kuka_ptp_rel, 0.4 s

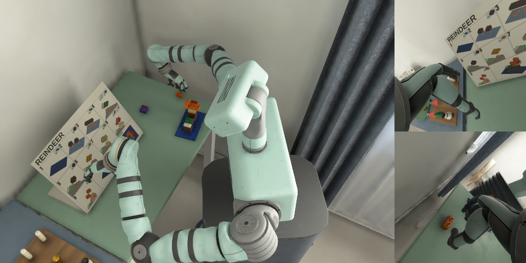R joints 10 75 -12 64 145 -141 -110, 265 -604 50, 0 1 -100, -82 57 1, 28, tips 12 11 91, 13 67 92, 5 36 62. L joints 75 14 -48 95 77 -133 118, 518 -56 229, 0 0 -100, -100 0 0, 81, tips 13 10 103, 18 -89 104, 3 -89 105. Torso joints 221. Base. Camera 237 546 1303, -3 -58 -81, -100 6 0

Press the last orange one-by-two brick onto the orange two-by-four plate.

R: PTP_REL {A1 0.31, A2 -0.56, A3 0.02, A4 -0.65, A5 -0.72, A6 -0.32, A7 -0.75}
R: GRIP(28.6)
